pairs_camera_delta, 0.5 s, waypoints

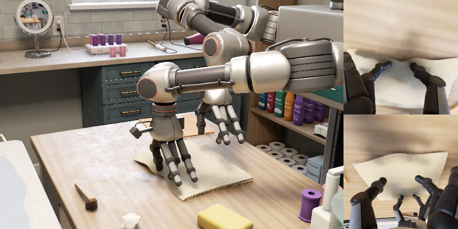R 105 52 1170, -10 97 23, 51 25 -83, 64, tips 0 -42 145, 23 102 129, 0 40 147, -23 102 129. L -17 139 1094, 1 96 29, -51 -25 82, 40, tips 0 30 145, 23 -103 129, 0 -28 147, -23 -100 131. Base. Camera 506, 1 -95 -32

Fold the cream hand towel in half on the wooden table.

R: position x=+0 y=+0 z=+0 grip=-1 thumb thumb_x=+0 thumb_y=-1 thumb_z=+0 index index_x=+0 index_y=+0 index_z=+0 middle middle_x=+0 middle_y=+0 middle_z=+0 ring ring_x=+0 ring_y=+0 ring_z=+0 | L: position x=+0 y=+4 z=+2 grip=+4 thumb thumb_x=+0 thumb_y=+4 thumb_z=+0 index index_x=+0 index_y=+0 index_z=+0 middle middle_x=+0 middle_y=-3 middle_z=+0 ring ring_x=+0 ring_y=-3 ring_z=-3 | base forward=+0 left=+0 turn_left=+0.0
